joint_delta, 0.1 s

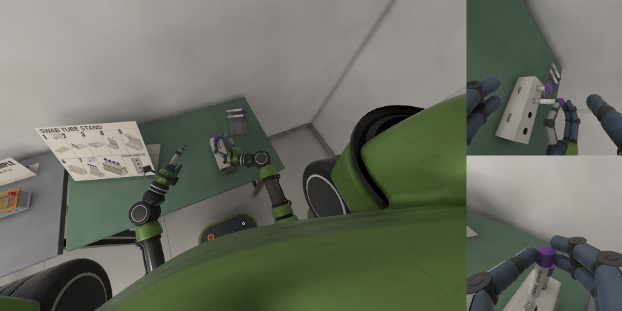R joints 5 -22 115 73 -65 -4, 502 -106 169, 94 34 -5, 33 -88 34, 14, tips 0 -15 145, 12 15 146, -12 17 147. L joints -1 -31 131 96 -44 74, 443 75 226, 75 -48 -45, 17 -52 84, 93, tips 0 56 146, 12 -55 146, -12 -54 147. Torso joints 646. Base. Camera 89 -23 832, 42 -16 -89, -36 -93 0

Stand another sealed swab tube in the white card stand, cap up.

R501507436526515440486t500505498i500497499m500494498 L500500500500500500499t500501500i500500500m500500500 B500500500
